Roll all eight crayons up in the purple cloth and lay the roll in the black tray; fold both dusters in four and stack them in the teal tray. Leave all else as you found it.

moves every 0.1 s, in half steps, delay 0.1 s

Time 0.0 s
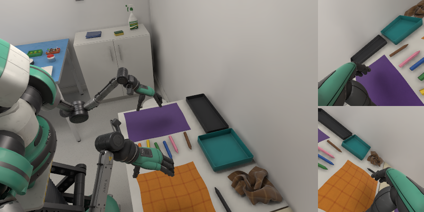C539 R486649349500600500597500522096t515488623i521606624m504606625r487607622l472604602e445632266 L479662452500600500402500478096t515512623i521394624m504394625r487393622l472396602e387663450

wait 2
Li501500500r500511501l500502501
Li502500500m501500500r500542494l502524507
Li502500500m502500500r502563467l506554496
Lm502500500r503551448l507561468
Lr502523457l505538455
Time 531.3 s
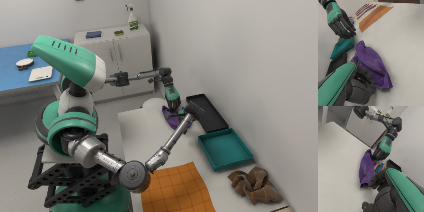C539 R520678427500600501487499599040t515519624i521574625m504574625r487575621l473577609e471654347 L507696489500600500467500595000t516452619i520440624m504444622r488442621l472440609e429674543

Lm500502500r500502500l500502500
Li499514496m500502500
Lt501486494i499514495m500502500r500502500l500502500
Lt502486493i499515494m500502499
Lt502485493m500503499r500502500l500502500
Li500516494
hold
L500500500
L497480497
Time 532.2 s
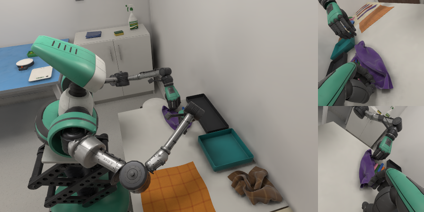C539 R520678427500600501487499599040t515519624i521574625m504574625r487575621l473577609e471654347 L507695489500600500467500594000t516451620i522441625m504447623r488447621l472445609e429674543

L496458493t502485492r500501500l500501500
L494446490t502485493
L493448488
L491452488501500496500
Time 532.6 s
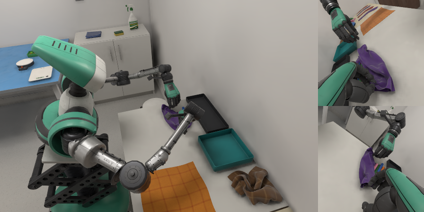C539 R520678427500600501487499599040t515519624i521574625m504574625r487575621l473577609e471654347 L507690488500600500467500594000t516451620i522440625m504447623r488447621l472445609e431671543

L487456485502500492500i498517494m500503500
L483460484502500492500m500503499
L483462484502500492500r500501500l500501500e498484508
L483464484502500490500t502484492i498518493
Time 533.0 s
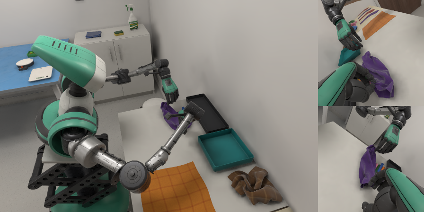C539 R520678427500600501487499599040t515519624i521574625m504574625r487575621l473577609e471654347 L504679484504600501467501595000t516450620i522440626m504448623r488448621l472446609e432669543

L483464484502500490500m500503499
L482464481502500492500
L484462482502500492500
L484462482502500492500r500501500
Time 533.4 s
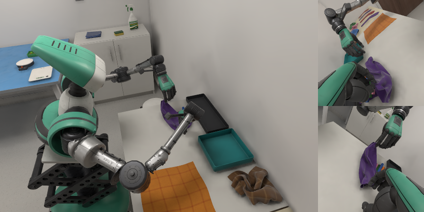C539 R520678427500600501487499599040t515519624i521574625m504574625r487575621l473577609e471654347 L501671481511599503467501594000t516450620i523441626m504448623r488448621l472447609e432666544

L483466484502500492500l500501500
L490478491
L497492497
hold
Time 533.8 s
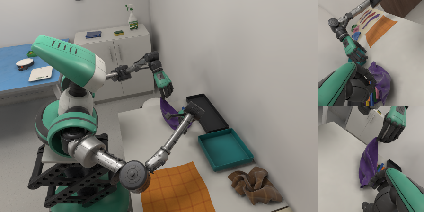C539 R520678427500600501487499599040t515519624i521574625m504574625r487575621l473577609e471654347 L498664478517599504467501595000t516450620i523441626m504449623r488449621l472447609e432663544

hold
hold
hold
hold
R510502509498508500500
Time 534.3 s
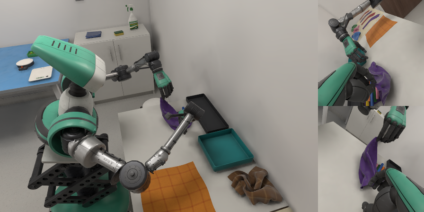C539 R520678427500600501487499599040t515519624i521574625m504574625r487575621l473577609e471654347 L498664478516599504467501595000t516450620i523441626m504449623r488449621l472448609e433663544

R523506516498518500500 L498500500500500498500
R528506519500522500500
R528506519500522500500
R526506519500522498500 L500498500
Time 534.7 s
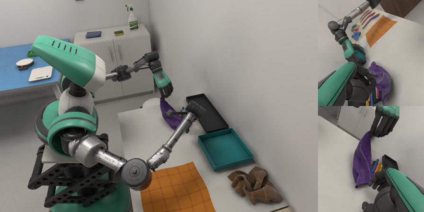C539 R525679431500600500500500600040t515519624i521574625m504574625r487575621l473577609e472654349 L498664478517598504467501595000t516450620i523441626m504449623r488449621l472448609e432663545

R527506517500522498500
R526506519500522500500
R525506516500520500500
R516504510500512498500
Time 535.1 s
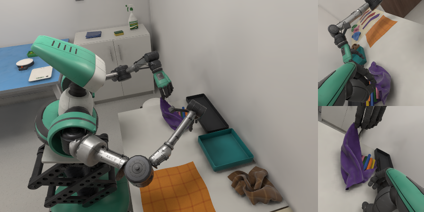C539 R530681434500600500515500599040t515519624i521574625m504574625r487575621l473577609e474654352 L498664478517598504467501595000t516450620i523441626m504449623r488449621l472448609e432663545

hold
hold
R498498500500500500500
R498500501500502500500t500503500i500497500m500498500r500497500l500498500e499492496
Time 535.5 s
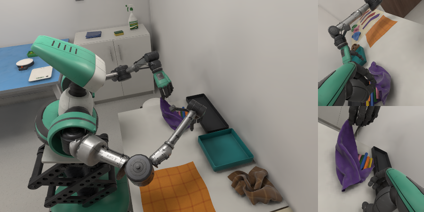C539 R533681435500600500520500598040t515519624i521574625m504574625r487575621l473577609e474654353 L498664478517598504467501595000t516450620i523441626m504449623r488449621l472448609e432663545

R495500505500514500500t500505500i500495500m500496500r500495500l500496500
R491500510500526500500m500496500l500496500
R489502512500532500500t500506499m500499500l500497500
R491502512500534500500t500501500m500499500
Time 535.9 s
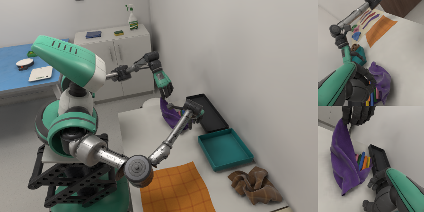C539 R531682437500600500533500594031t515524624i521569625m504571625r487570621l473573609e474653352 L498664478517598504467501595000t516450620i523441626m504449623r488449621l472448609e432663545

R490502514500532500500t500506499i500496499m500498500
R489502514500532500500t501513497i500492498m500496499
R489502514500532500500t500498500i500501500m500499500
R489502514500532498500t500494501
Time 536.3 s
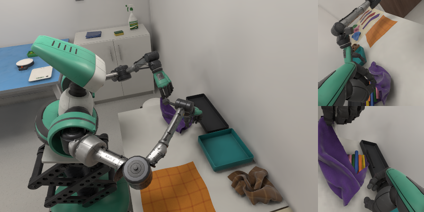C539 R529682440500600500555500583018t516533622i521564624m504568624r487570621l473572609e473652350 L498664478517598504467502595000t516450620i523441626m504449623r488449621l472448609e432663545

R489502514500534498500
R491502512500534500500
R491504512500532500500e506492510
R491506512500530500500
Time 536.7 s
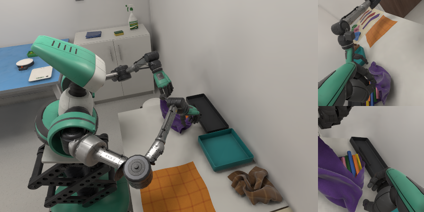C539 R527683442500600500573500569029t515525624i521569625m504569625r487570621l473572609e473652351 L498664478517598504467501595000t516450620i523441626m504449623r488449621l472448609e432663545

R489512510500518500500
R492516508500506500500
R492520506
R495524505
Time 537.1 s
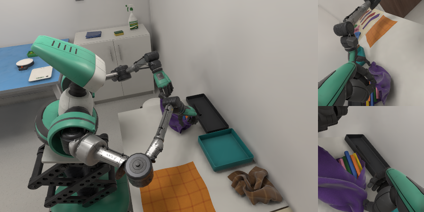C539 R526685445500600500582500558029t515525624i521569625m504569625r487570621l473572609e474652352 L498664478517598504467501595000t516450620i523441626m504449623r488449621l472448609e432663545

R495526505
R495522505
R495514503
hold
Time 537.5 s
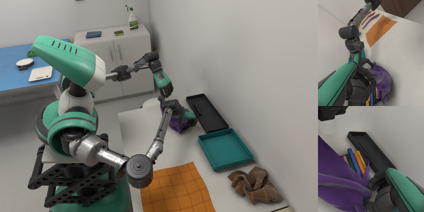C539 R524691446500600500582500558029t515525624i521569625m504569625r487570621l473572609e474654353 L498664478517598504467501595000t516450620i523441626m504449623r488449621l472448609e432663545

hold
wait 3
R500496500
hold
hold
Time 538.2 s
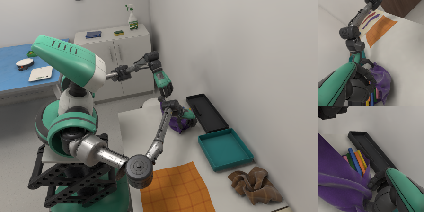C539 R524691446500600500582500558029t515525624i521569625m504569625r487570621l473572609e474654353 L498664478517598504467501595000t516450620i523441626m504449623r488449621l472448609e432663545

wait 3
Rt500501500r500495500l500495500
Rt501512498i500495499m500497500r500494500l500494500
Rt502522494i500489498m500495499
Rt502526491i500486496m500493498
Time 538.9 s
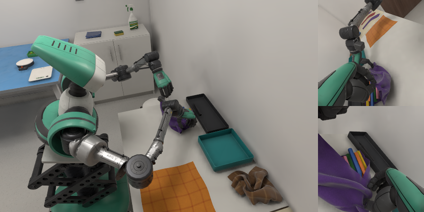C539 R524691446500600500582500558021t516531623i521566625m504567625r487565621l472567609e474654353 L498664478517598504467501595000t516450620i523441626m504449623r488449621l472448609e432663545

Rt502519493i500488497m500493498r500497500l500497500
Rt501508498i500494499m500495499r500496500l500496500
Rt501508497i499492498m500496499r500496500l500496500
Rt501508497i499491497m500496500r500496500l500496500
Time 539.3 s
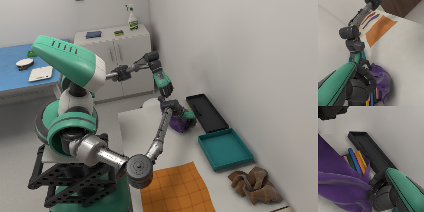C539 R524691446500600500582500558000t516547619i521560624m504559623r487561621l472563609e474654353 L498664478517598504467501595000t516450620i523441626m504449623r488449621l472448609e432663545

Rt501510496i499489497m500496500r500496500l500496500
hold
Rt502511495i499487496m500497499r500497500l500497500
Rt502512495i499486495m501496499
Rr500498500l500498500
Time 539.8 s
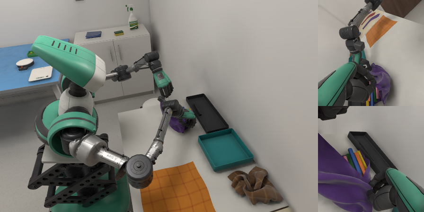C539 R524691446500600500582500558000t516548619i520560625m504556623r487556621l472558609e474654353 L498664478517598504467501595000t516450620i523441626m504449623r488449621l472448609e432663545

Rt502513495i500485495r500498500l500498500
Rt502513494m500495498
hold
Rt502514493i499484494r500498500l500499500
Rm500495498l500499500
Ri498484494
Rl500499500
Ri498484494l500499500
hold
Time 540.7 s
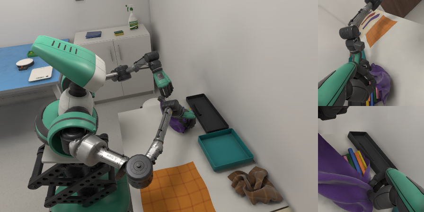C539 R524691446500600500582500558000t515549619i522559625m504552623r487552621l472554609e474654353 L498664478517598504467501595000t516450620i523441626m504449623r488449621l472448609e432663545

Ri499483494
R499490496500496500500t503514494 L498500500
R498476491500492500500r500499500 L496502501
R496468489500490500500m501497499l500499500 L496502501
R495466488500488500500t503514493i497483493 L496502501
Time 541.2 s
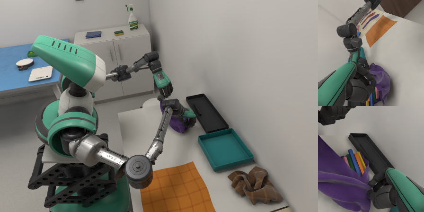C539 R524688445500600500579500561000t515550620i523559626m504552623r487552622l472554609e473654352 L497665478517598504467501595000t516450620i523441626m504449623r488449621l472448609e432664545

R495466488500488500500m500496499r500499500 L494502501
R493468486500488500500l500499500 L494504501
R490472483500486500500 L494504501
R486474480500484500500t504514493i499482493 L494504501
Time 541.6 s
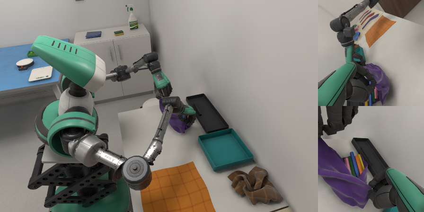C539 R523682442500600500574500567000t514550620i521559626m504552623r487551622l472553609e472651349 L496665478517598504467502595000t516450620i523441626m504449623r488449621l472448609e431664545

R485476478500482502500m501496498e487486476 L492502500
R481478475500482502500 L490502500
R480478473500482500500 L490504498
R480478473500482500500 L490504498
